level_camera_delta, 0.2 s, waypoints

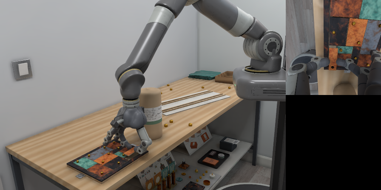R -64 477 912, -3 100 3, -77 -4 63, 17, tips 0 -22 158, 30 114 166, 0 18 161, -30 114 165. Base. Camera 510, -2 28 96, 100 5 0

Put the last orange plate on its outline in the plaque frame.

R500501499500500501485t500502499i500500500m500498498r500500500 B500500500
